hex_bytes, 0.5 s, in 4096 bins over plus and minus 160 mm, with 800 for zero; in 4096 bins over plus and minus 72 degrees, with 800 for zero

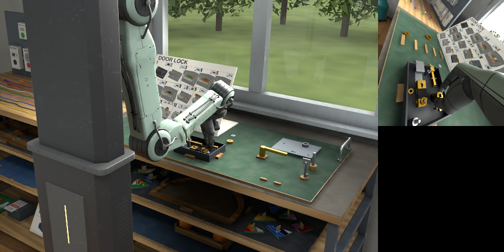R 87 683 1567, 11 99 3, -28 0 96, 6, tips 20 39 149, 21 73 150, 8 55 76, -13 51 67. Base. Camera 735, 0 37 93, 100 -1 0

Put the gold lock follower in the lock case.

8048068037F5809801FFF8147F9800800800800800800800800800800800800800
